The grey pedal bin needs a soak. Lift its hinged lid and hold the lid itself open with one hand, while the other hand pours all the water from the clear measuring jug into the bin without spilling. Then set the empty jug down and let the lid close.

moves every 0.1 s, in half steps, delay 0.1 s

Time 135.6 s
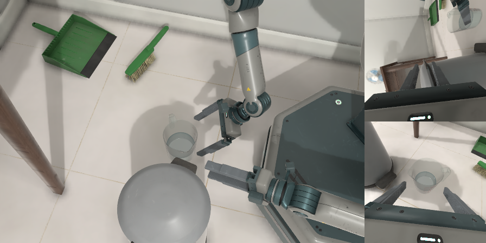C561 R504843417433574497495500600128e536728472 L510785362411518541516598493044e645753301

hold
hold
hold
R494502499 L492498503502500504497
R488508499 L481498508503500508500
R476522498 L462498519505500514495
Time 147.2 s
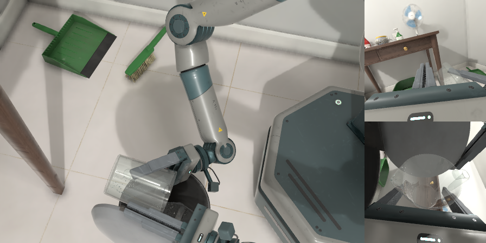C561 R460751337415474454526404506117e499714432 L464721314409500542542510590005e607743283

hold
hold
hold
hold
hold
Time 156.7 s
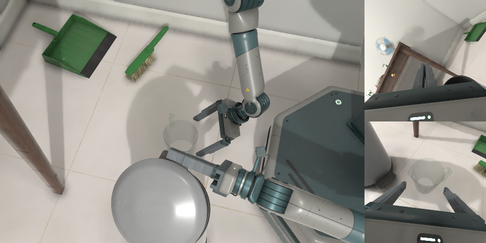C561 R507840417433575497495500600128e537726475 L486750360409500542522584549005e626752302

R542452502 L520600542456500520500
R524472500 L517604536456500520500
L516606528456500520500
L510602521458500520500e482500520
L509596513460500518500
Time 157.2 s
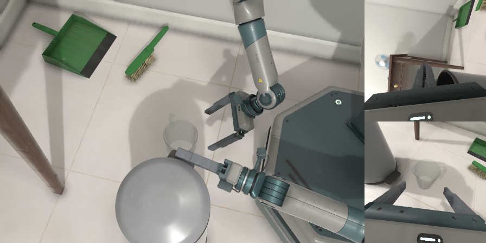C561 R514833418433575496495500600128e538725478 L489770368409500542510597522005e625752304

L505576507469500513500
L504552502479500510500
L502528500488500505500
L502512498494500503525
hold
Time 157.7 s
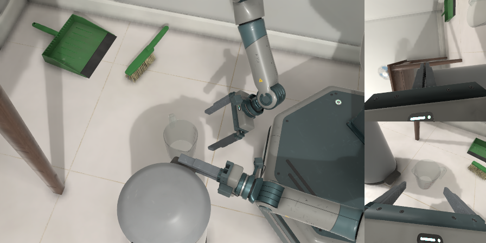C561 R514833418433574496495500600128e538725478 L490785370409500542501600502005e621752307

hold
hold
L502500500500500500508
L508500497
L519500492500500500505
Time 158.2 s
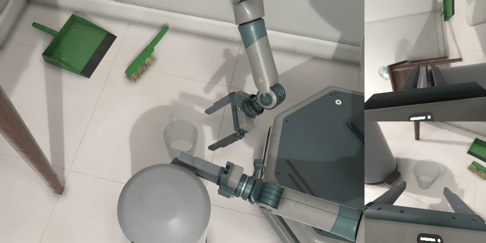C561 R514833418433574496495500600128e538725478 L490786370409500542500600500038e621752307

L538500481
L555500473498500496513
L571498466495500491500
L582494463491500483528
L586484462488500475500
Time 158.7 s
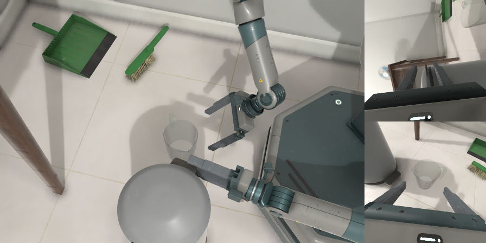C561 R514833418433574496495500600128e538725478 L498786366409503542502600499056e630753303

L586474462487500471532
L580460463485500468500
L569454466485500468514
L555456475488500475500
L538468481491500483500
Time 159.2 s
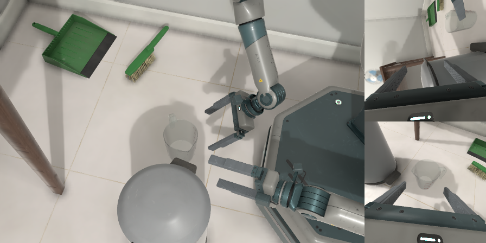C561 R514833418433574496495500600128e538725478 L515781358412526541523597489128e652752300

L521480490495500491500
L511490495
hold
hold
hold
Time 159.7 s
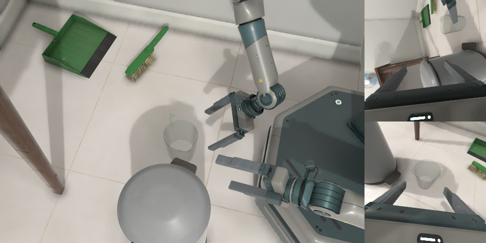C561 R514833418433574496495500600128e538725478 L520777356415534540531594485128e657752300

L500498500
hold
hold
hold
hold
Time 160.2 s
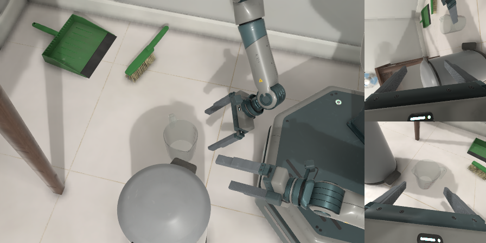C561 R514833418433574496495500600128e538725478 L520776356415534540531594485128e657752300

hold
hold
hold
hold
hold
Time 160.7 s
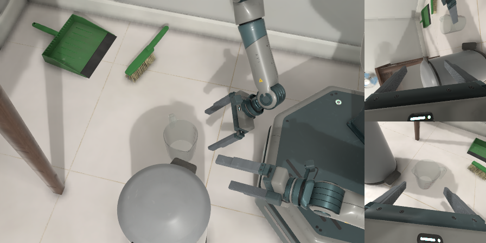C561 R514833418433574496495500600128e538725478 L520776356415534540531594485128e657752300

hold
hold
hold
hold
hold
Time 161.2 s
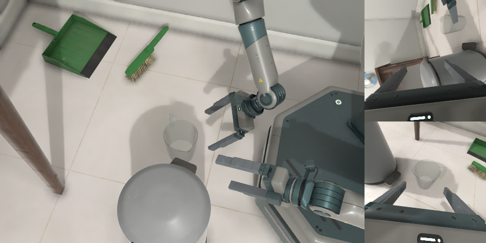C561 R514833418433574496495500600128e538725478 L520776356415534540531594485128e657752300

done
